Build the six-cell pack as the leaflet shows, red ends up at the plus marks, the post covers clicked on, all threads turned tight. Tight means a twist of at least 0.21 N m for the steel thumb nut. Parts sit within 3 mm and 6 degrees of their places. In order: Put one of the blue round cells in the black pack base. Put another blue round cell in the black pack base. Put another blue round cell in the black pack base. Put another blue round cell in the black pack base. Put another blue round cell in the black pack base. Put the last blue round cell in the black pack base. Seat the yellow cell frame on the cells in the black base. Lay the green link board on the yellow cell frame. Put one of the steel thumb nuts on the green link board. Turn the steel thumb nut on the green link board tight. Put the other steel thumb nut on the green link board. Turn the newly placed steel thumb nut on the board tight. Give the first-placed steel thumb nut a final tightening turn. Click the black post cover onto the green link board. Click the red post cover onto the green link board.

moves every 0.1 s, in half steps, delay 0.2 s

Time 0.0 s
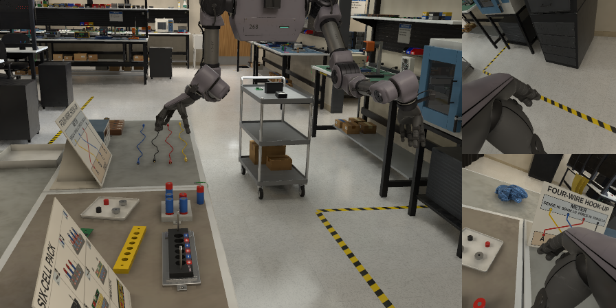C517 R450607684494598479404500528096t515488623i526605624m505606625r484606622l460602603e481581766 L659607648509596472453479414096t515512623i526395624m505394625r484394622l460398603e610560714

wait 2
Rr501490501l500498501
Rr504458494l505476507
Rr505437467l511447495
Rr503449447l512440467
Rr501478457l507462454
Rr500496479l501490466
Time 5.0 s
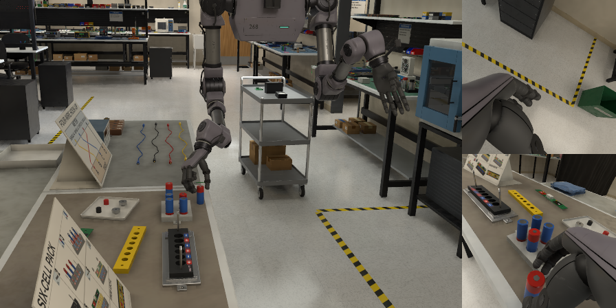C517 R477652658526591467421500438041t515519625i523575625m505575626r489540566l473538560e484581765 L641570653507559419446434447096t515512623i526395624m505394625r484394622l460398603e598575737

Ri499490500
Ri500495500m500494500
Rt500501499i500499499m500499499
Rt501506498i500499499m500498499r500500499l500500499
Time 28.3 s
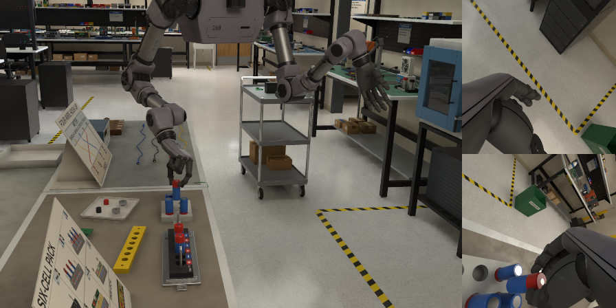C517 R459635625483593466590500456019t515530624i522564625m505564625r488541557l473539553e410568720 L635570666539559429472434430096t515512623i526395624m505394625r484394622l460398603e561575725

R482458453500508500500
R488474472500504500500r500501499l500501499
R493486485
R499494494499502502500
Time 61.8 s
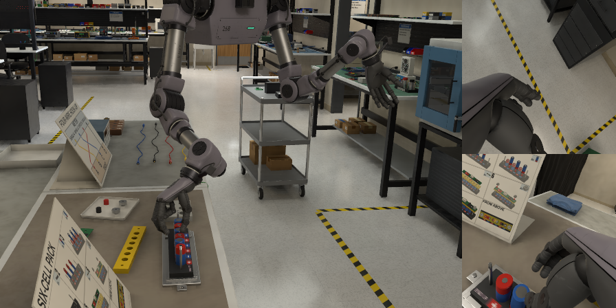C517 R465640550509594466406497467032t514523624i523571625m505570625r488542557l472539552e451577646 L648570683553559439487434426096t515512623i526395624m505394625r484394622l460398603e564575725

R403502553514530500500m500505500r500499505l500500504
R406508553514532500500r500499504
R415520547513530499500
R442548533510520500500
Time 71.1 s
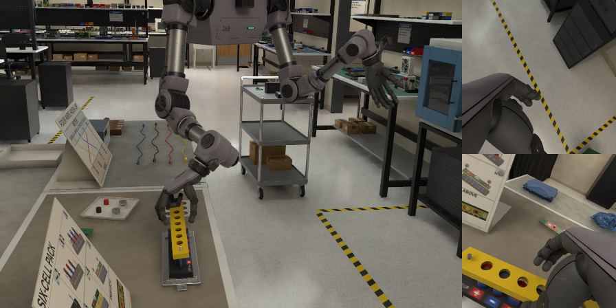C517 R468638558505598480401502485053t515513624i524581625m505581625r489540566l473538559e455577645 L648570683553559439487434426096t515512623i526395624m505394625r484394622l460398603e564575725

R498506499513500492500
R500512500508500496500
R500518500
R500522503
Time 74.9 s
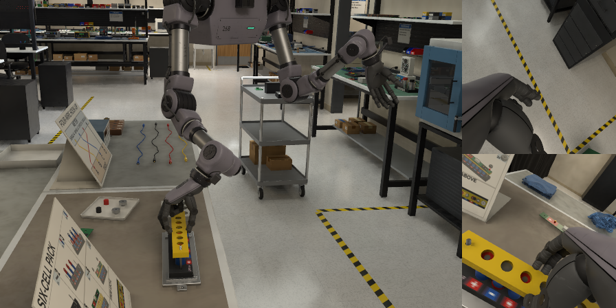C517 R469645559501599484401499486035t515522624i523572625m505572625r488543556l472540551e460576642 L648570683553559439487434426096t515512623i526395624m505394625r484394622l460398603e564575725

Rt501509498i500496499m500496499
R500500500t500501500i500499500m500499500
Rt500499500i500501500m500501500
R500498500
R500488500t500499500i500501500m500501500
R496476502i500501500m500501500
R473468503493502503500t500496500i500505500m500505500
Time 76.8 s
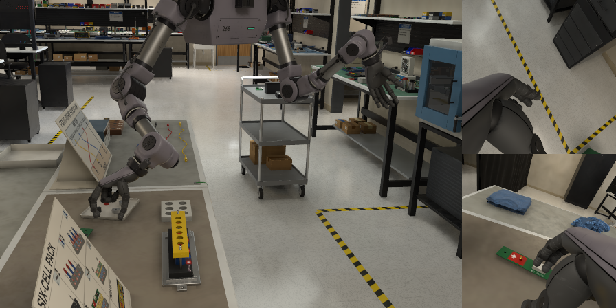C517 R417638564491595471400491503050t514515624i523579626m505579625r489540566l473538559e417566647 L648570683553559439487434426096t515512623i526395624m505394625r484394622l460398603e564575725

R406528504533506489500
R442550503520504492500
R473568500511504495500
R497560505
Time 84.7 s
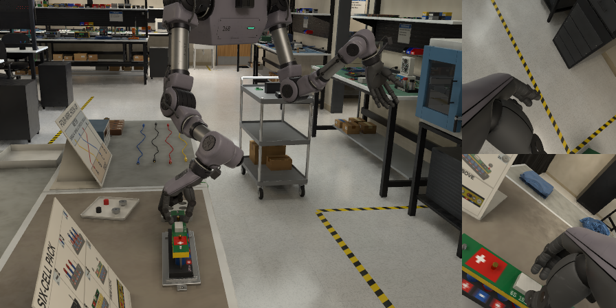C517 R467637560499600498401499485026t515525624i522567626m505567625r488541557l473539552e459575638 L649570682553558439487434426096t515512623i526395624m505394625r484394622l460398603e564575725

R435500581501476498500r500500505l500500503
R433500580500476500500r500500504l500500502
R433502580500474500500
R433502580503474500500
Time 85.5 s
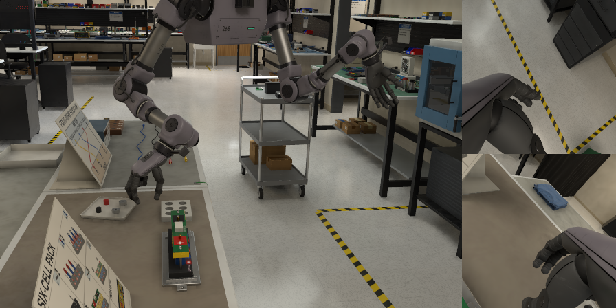C517 R440636593500600499413499451044t515517624i523577626m505577625r489540566l473538559e414568669 L648570683553559439487434426096t515512623i526395624m505394625r484394622l460398603e564575725

R434500578501474498500
R434500578500476500500
R433502580500476500500
R437508578501476498500
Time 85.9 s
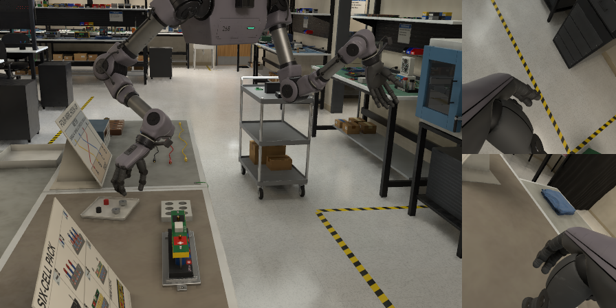C517 R425636610500600500424500435044t515517624i523577626m505577625r489540566l473538559e396551681 L648570683553559439487434426096t515512623i526395624m505394625r484394622l460398603e564575725

R446530565501480498500
R456554552500484500500
R477568528500492500500
R493570510
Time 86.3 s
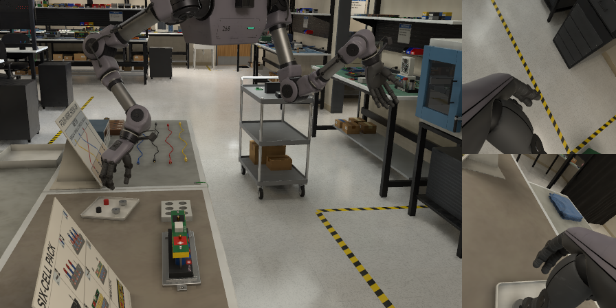C517 R412639626500600500436500423044t515517624i523577626m505577625r489540566l473538559e387536691 L648570683553559439487434426096t515512623i526395624m505394625r484394622l460398603e564575725

R500558500
R500536500500500500500
R500514500
hold
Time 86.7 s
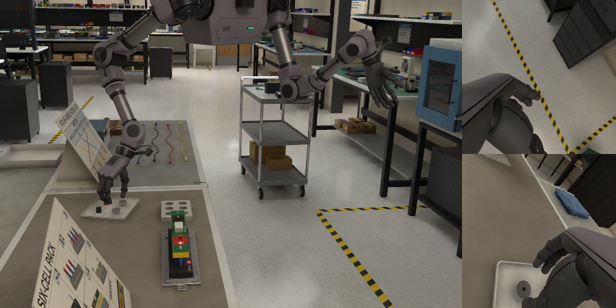C517 R409653630500600500439500421044t515517624i523577626m505577625r489540566l473538559e394544695 L649570683553559439487434426096t515512623i526395624m505394625r484394622l460398603e564575725

R500500500
hold
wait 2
R500506500
R500514500
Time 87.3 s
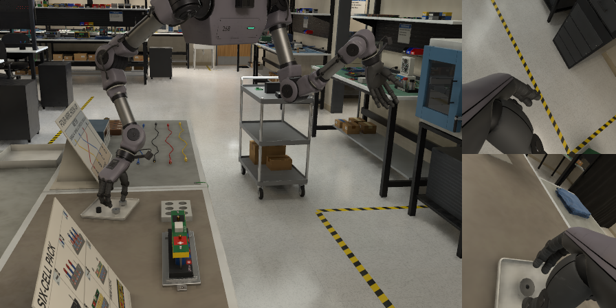C517 R409655630500600500439500421044t515517624i523577626m505577625r489540566l473538559e395546696 L648570683553559439487434426096t515512623i526395624m505394625r484394622l460398603e564575725

R501524498
R498532499
R500528500
R500518500
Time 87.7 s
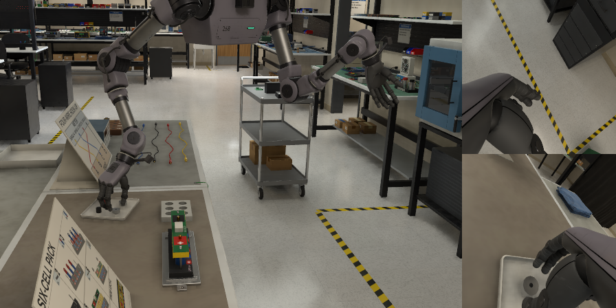C517 R409659630500600500439500420044t515517624i523577626m505577625r489540566l473538559e397548696 L648570683553559439487434426096t515512623i526395624m505394625r484394622l460398603e564575725

R500508500
hold
hold
R500500500
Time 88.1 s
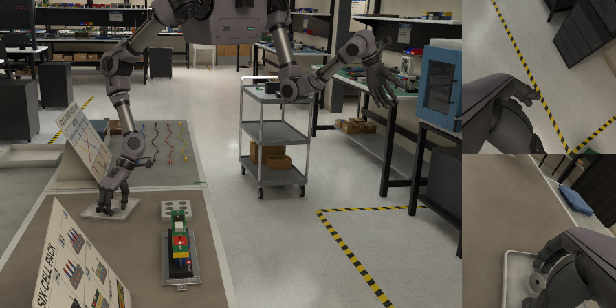C517 R409662630500600500439500421044t515517624i523577626m505577625r489540566l473538559e400551695 L648570683553559439487434426096t515512623i526395624m505394625r484394622l460398603e564575725

Rt500502500i500497500m500498500
Rt500506500i499494500m500495500
Rt500509500i499491500m500492500
Rt500511500i499490500m500490500
Rt500510500m500490500
Rt500504500i499494500m500495500
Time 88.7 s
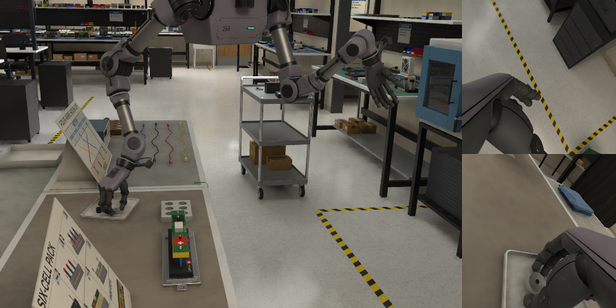C517 R409662630500600500439500420030t515524624i522569626m505570625r489540566l473538559e400552695 L648570683553559439487434426096t515512623i526395624m505394625r484394622l460398603e564575725

Rt500500499i500497499m500500499
Rt501507497i500494498m500498498r500500499l500500499
Rt502514496i499492498m500495498r500500497l500500497
Rt502518495i499491498m500493498
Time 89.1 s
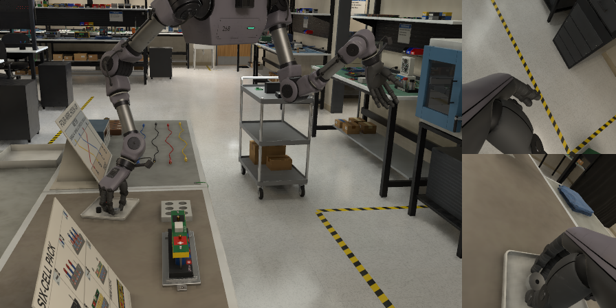C517 R409662630500600500439500420023t514527625i522565626m505565625r489540566l473538559e400551695 L648570683553559439487434426096t515512623i526395624m505394625r484394622l460398603e564575725

R500498500i499490497r500500497
R500488500i499489496m500493497r500500497l500500498
R500476497503496502500l500500498
R498470486515486510500r500500497l500500498
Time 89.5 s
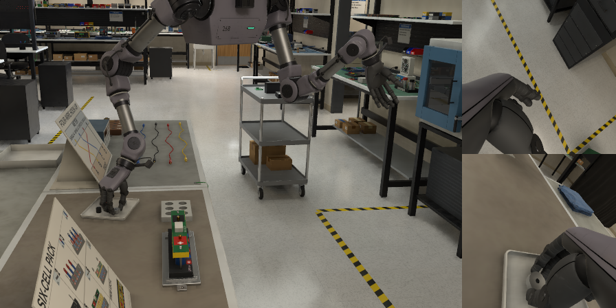C517 R409662630500600500439500421019t514530624i522564626m505563625r489540562l473538556e400551695 L648570683553559439487434426096t515512623i526395624m505394625r484394622l460398603e564575725

R497468476528472520500i499490497l500501498
R499476470535464527500t503517495m500494498r500501497l500501498
R499484470536462528500
R503488472537462524500r500501498l500501498
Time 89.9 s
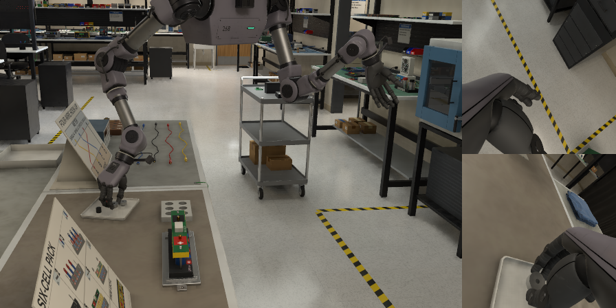C517 R408655627488598513451506413019t514529624i522564625m505563624r489540559l473538553e396548692 L648570683553559439487434426096t515512623i526395624m505394625r484394622l460398603e564575725

R503490475536462521500
R505492479536462518500
R510492483536464516500r500501499l500501499
R510490483535466513500
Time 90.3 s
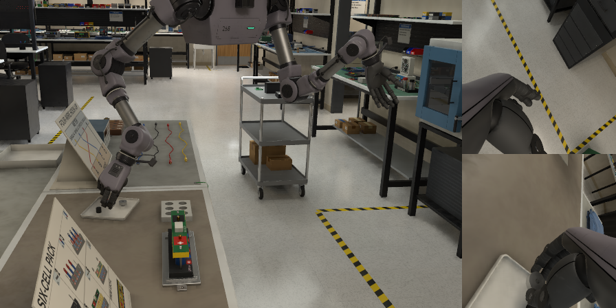C517 R407653622465588532475524406019t515529624i522564625m505563624r488541557l472539551e395550683 L648570683553559439487434426096t515512623i526395624m505394625r484394622l460398603e564575725

R512492484535466510500
R514492483535464506500
R519492484535464503500
R520492482535464503500
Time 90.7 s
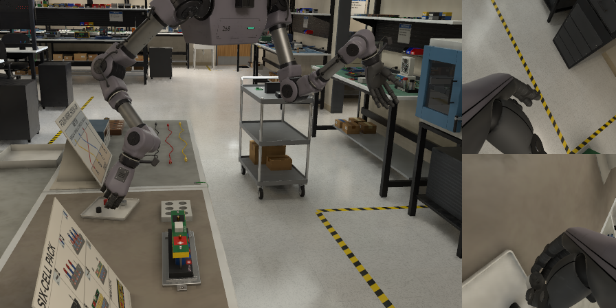C517 R409651619448574542496547412019t515529624i522564625m505563624r488542556l472540551e397553675 L648570683553559439487434426096t515512623i526395624m505394625r484394622l460398603e564575725

R520492482537462500500
R522492484537460497500
R523490482538456495500
R527490483537454492500
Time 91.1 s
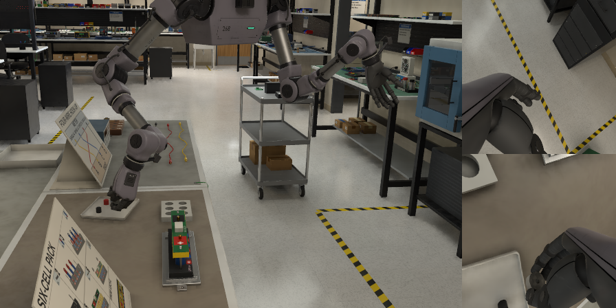C517 R413648615435562544519569430019t515529624i522564625m505563624r488542556l472540551e400556668 L648570683553559439487434426096t515512623i526395624m505394625r484394622l460398603e564575725

R530490479536452491500
R532490479535450488500
R535490478537448482500
R535488476536448481500
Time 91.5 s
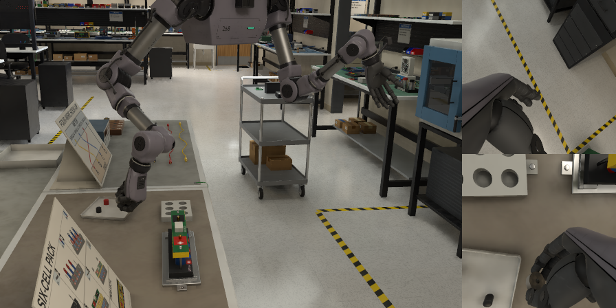C517 R418646611424555535543583463019t515529624i522564625m505563624r488542556l472540551e405560661 L648570683553559439487434426096t515512623i526395624m505394625r484394622l460398603e564575725

R535488476534448480500
R538488478531450478500
R536488477526450477500
R537488475523452475500
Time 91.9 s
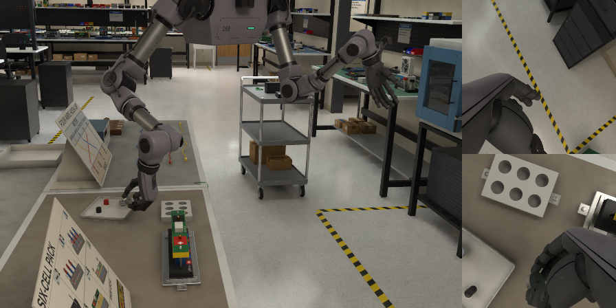C517 R426644605422559519561579506019t515529624i522564625m505563624r488542556l472540551e410563655 L648570683553559439487434426096t515512623i526395624m505394625r484394622l460398603e564575725

R536488477523454475500
R535488478523456475500
R537490480523456472500
R538488478520456472500
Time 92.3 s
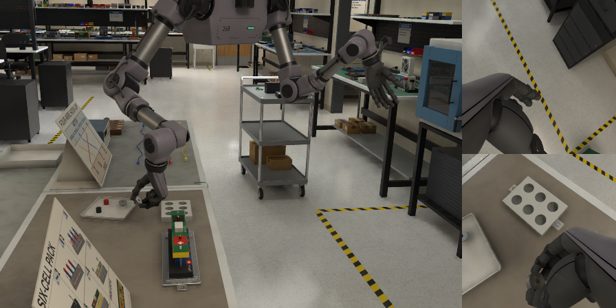C517 R435642600430571503565563542019t515529624i522564625m505563624r488542556l472540551e414564649 L648570683553559439487434426096t515512623i526395624m505394625r484394622l460398603e564575725

R541488477517456473500
R542490479517456470500
R541490480517456470500
R542488479513456468500
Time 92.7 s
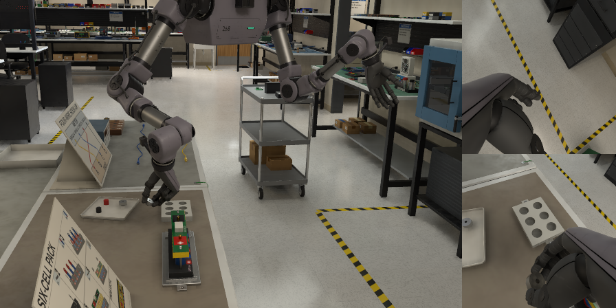C517 R444640595447585493557541571019t515529624i522564625m505563624r488542556l472540551e418565643 L648570683553559439487434426096t515512623i526395624m505394625r484394622l460398603e564575725

R544490480513456465500
R541490480516456464500
R544490480518454464500
R542492479519454467500
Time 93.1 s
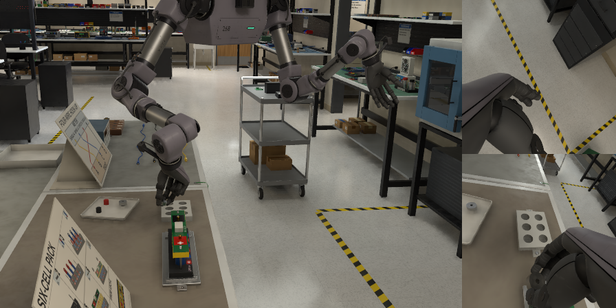C517 R454638590473596489537520591019t515529624i522564625m505563624r488542556l472540551e422565638 L648570683553559439487434426096t515512623i526395624m505394625r484394622l460398603e564575725

R537496482518458471500
R525504489513474482500
R511514495506488495500
R503512500
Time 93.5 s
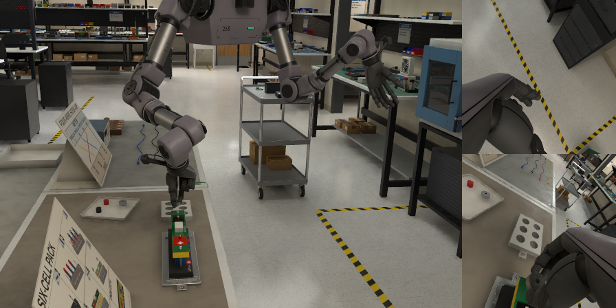C517 R464637587499600498509502600019t515529624i522564625m505563624r488542556l472540551e432566632 L648570683553558439487434426096t515512623i526395624m505394625r484394622l460398603e564575725

R500504500500500500500
hold
hold
R500502500
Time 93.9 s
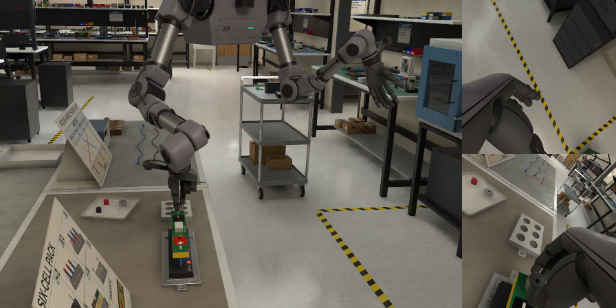C517 R465639586500600500506500600019t515529624i522564625m505563624r488542556l472540551e437568631 L648570683553559439487434426096t515512623i526395624m505394625r484394622l460398603e564575725

R500504500500500497500
R501504498
R500504500500500500500
R500504500
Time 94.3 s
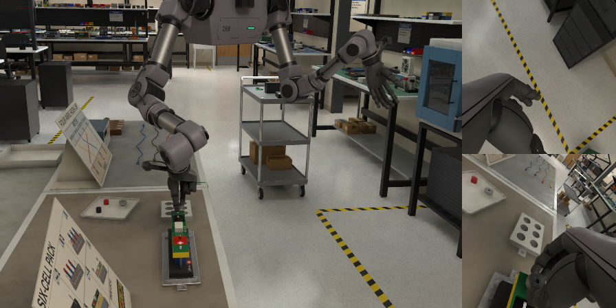C517 R465639586501600500506500600019t515529624i522564625m505563624r488542556l472540551e437568631 L648570683553559439487434426096t515512623i526395624m505394625r484394622l460398603e564575725

R500504500
R501504498
hold
R500502500
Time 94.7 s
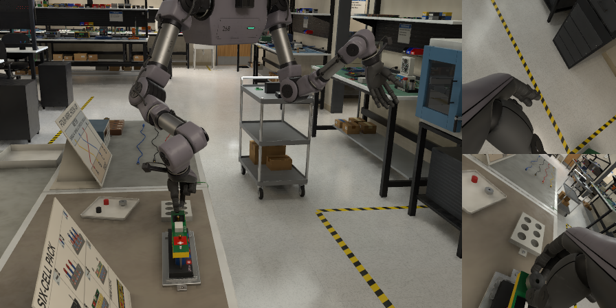C517 R465640586501600500506500600019t515529624i522564625m505563624r488542556l472540551e437568631 L648570683553559439487434426096t515512623i526395624m505394625r484394622l460398603e564575725

hold
hold
R500500500500502500500
R500502500500508500500t501516495m500493497r500501500
R500502500500520500500
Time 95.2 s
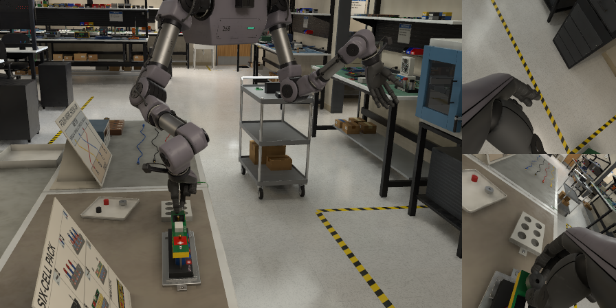C517 R465641586501600500506500600019t515529624i522564625m505563624r488542556l472540551e438568631 L648570683553559439487434426096t515512623i526395624m505394625r484394622l460398603e564575725

R500502500500538500500
R500502500500566500500
R499502502500588500500
R499500502498600499500
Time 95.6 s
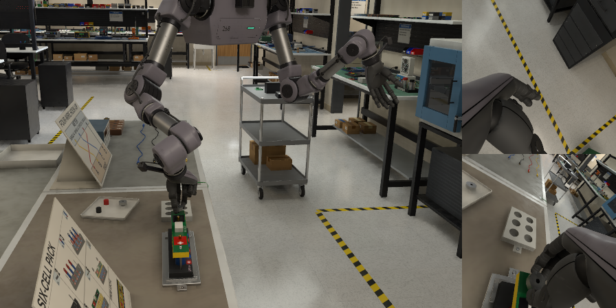C517 R465641586500600500528500596019t514529624i522564625m505563624r488543556l472540551e434566630 L648570683553559439487434426096t515512623i526395624m505394625r484394622l460398603e564575725

R500500500500604497500
R500502500500604497500t504516495
R500502500498604499500
R499502502498602499500
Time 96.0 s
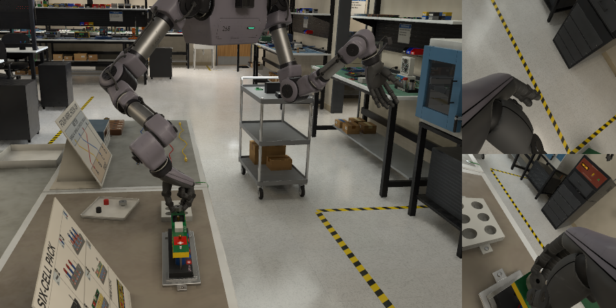C517 R465641586500600500585500552019t514529624i522564625m505563624r488543556l472540551e415557633 L648570683553559439487434426096t515512623i526395624m505394625r484394622l460398603e564575725

R497502500498596499500
R499502502498588499500
R499502502498582499500
R499502502498580499500
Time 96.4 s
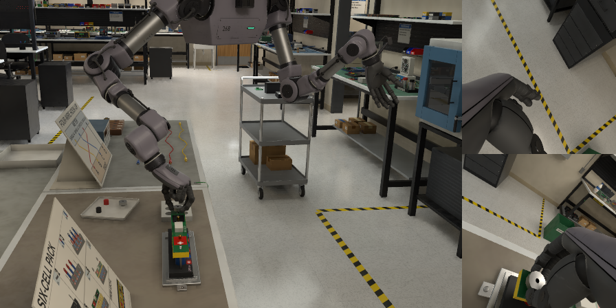C517 R465641586499600500598501481019t515530624i522564625m505563624r488543556l472540551e400549642 L648570683553559439487434426096t515512623i526395624m505394625r484394622l460398603e564575725

R502502501498580499500
R502502501497582500500
R502502501499588502500
R502504501499598502500
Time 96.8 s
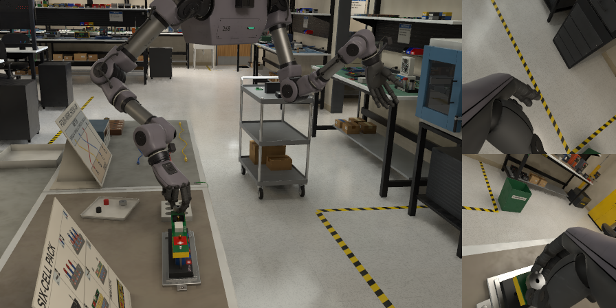C517 R465641586500600500570500429019t515529624i522564625m505563624r488543556l472540551e401556658 L648570683553559439487434426096t515512623i526395624m505394625r484394622l460398603e564575725

R502504501497602500500
R502502501499606502500
R500502500499604502500
R502502501498604503500
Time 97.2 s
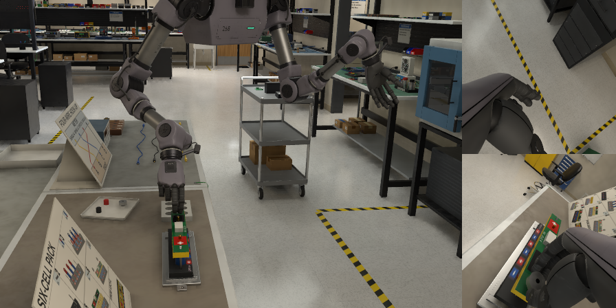C517 R465641586500600500505500400019t515529624i522564625m505562624r488543556l472540551e413567672 L648570683553558439487434426096t515512623i526395624m505394625r484394622l460398603e564575725

R502502501500604503500
R501502498502602501500
R501502498500604503500
R500502500502606504500
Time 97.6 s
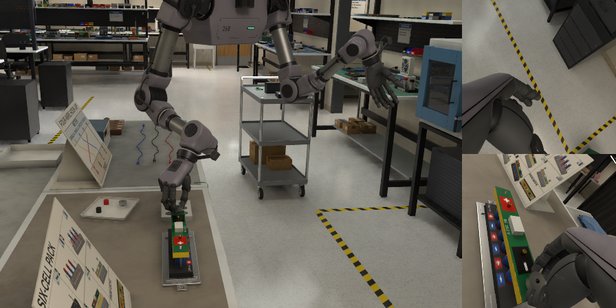C517 R465641586501600500434500425019t515529624i522564625m505562624r488543556l472540551e433577673 L648570683553558439487434426096t515512623i526395624m505394625r484394622l460398603e564575725

R500502500503604502500
R500502500502600501500
R502500501502574501500
R502500501503532502500
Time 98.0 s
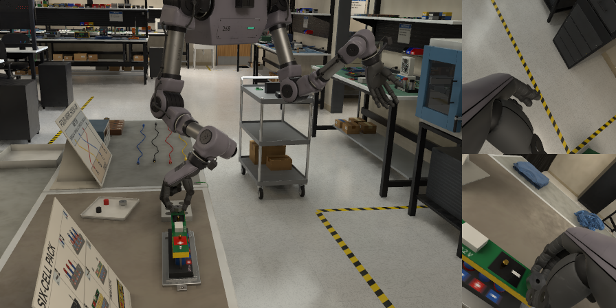C517 R465641586500600500400501493019t514529624i522564625m505562624r488543556l472540551e449580660 L648570683553558439487434426096t515512623i526395624m505394625r484394622l460398603e564575725

hold
hold
R500498500498498499500t502511498i500494499m500496499
R500496500498494499500t500503500i500498500m500499500
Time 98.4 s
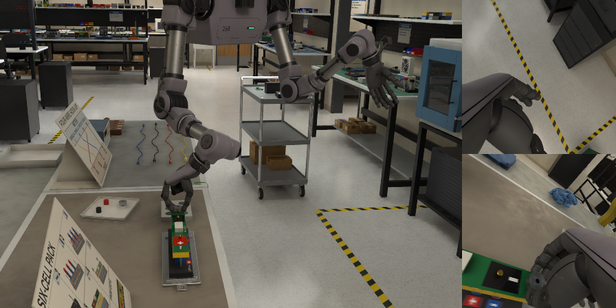C517 R465641586500600501401500516019t515529624i522564625m505562624r488543556l472540551e453579653 L648570683553559439487434426096t515512623i526395624m505394625r484394622l460398603e564575725

R501494498498486499500t500499500i500500499m500500499
R501492498500472500500i500500499m500501499
R501492498500438500500t500499499i500500499
R500494500498404499500i500501500m500501500
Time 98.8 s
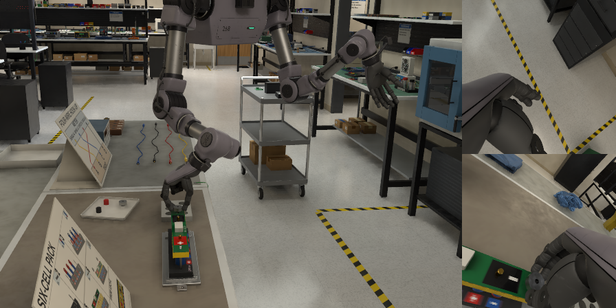C517 R465640586500600500400500508022t515528624i522566626m505564624r488543556l472540551e452580654 L648570683553559439487434426096t515512623i526395624m505394625r484394622l460398603e564575725

R499496502498392499500t500496500i500503500m500502500
R500498500497386500500t500494500i501507500m500507500r500498504l500499503
R500500500498386499500m500506501r500497506l500499504
R499500502498388499500t500497501i500503500m500504501r500497507l500499505
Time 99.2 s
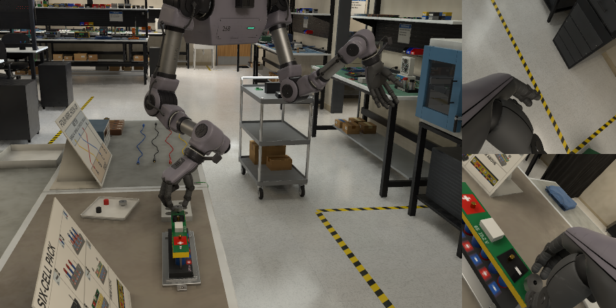C517 R465639586500600501419501441027t515525624i522568625m505566624r488543556l472540551e442580667 L648570683553559439487434426096t515512623i526395624m505394625r484394622l460398603e564575725

R499500502498388499500r500499505l500499505
R499500502500388497500m500501500r500500504l500499504
R499500502500388497500l500499503
R497498500501388498500l500499502
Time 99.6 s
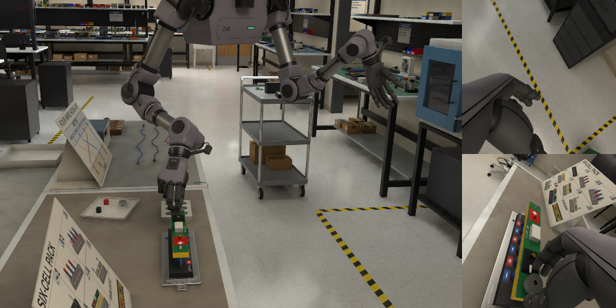C517 R465639586499600500491500400036t514521625i523572625m505572625r489540564l473539557e422572674 L648570683553559439487434426096t515512623i526395624m505394625r484394622l460398603e564575725

R497498500502398497500r500500501
R498498499501412496500
R497500500501416498500
R498500499501420498500
